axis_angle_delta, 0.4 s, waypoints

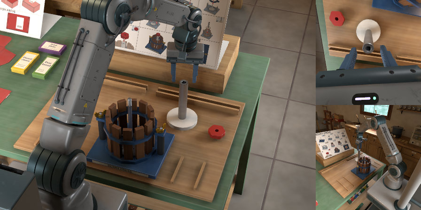R 609 -144 195, 0 0 -100, -26 97 0, 54. Base. Camera -614 -482 1186, 71 25 -66, 33 -94 1

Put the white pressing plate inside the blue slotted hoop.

position: 0.0 0.0 -3.6
base: 0.0 0.0 0.0
